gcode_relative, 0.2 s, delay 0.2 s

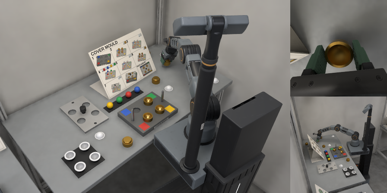R 690 -259 934, 37 -3 -93, -7 -100 0, 54. Base. Camera -556 730 1967, 63 -42 -65, -54 -84 1

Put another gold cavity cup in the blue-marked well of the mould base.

G91 G1 X-26.6 Y37.4 Z6.7 A0.0 B0.0 C0.0 S43.9
